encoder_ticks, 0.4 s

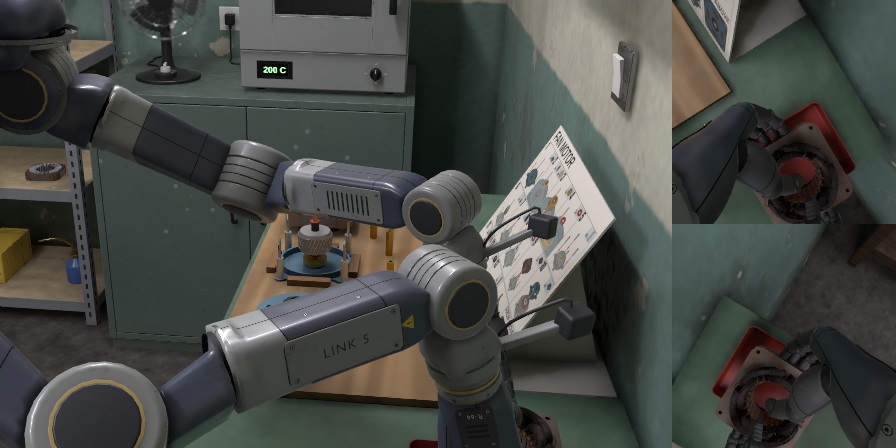R joints 7 66 -58 50 46 -80 128, 673 -30 110, 26 67 -70, 12 -74 -66, 58, tips 15 11 124, 21 82 125, 3 86 125, -13 83 122, -27 84 110. L joints 13 65 -59 54 48 -79 126, 673 64 108, 27 -68 -69, -13 -73 67, 58, tips 15 -11 124, 21 -83 126, 4 -86 125, -12 -83 121, -27 -85 109. Torso joints 645. Base. Camera 566 -696 643, -10 91 -39, 99 12 2
2132,2800,1386,2620,2577,1143,3506,58,15,11,124,21,82,125,3,86,125,-13,83,122,-27,84,110,2195,2786,1373,2657,2590,1148,3480,58,15,-11,124,21,-83,126,4,-86,125,-12,-83,121,-27,-85,109,645,0,0,2048

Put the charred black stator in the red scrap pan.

2115,2767,1396,2623,2582,1203,3514,43,15,11,124,21,73,125,5,54,115,-11,63,119,-27,84,110,2178,2756,1380,2656,2597,1199,3479,43,15,-11,124,20,-70,125,5,-54,115,-12,-66,119,-27,-85,109,645,0,0,2048
